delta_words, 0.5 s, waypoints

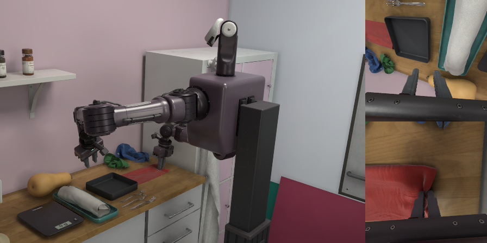R -69 813 1948, -12 99 2, 64 7 77, 6. L -346 643 1555, -5 85 52, -65 37 -66, 29. Base. Camera 1708, 2 27 96, 100 -6 0

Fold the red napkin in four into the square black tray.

R left 3 near 3 tipaway 0 close 3 L right 0 B500500500
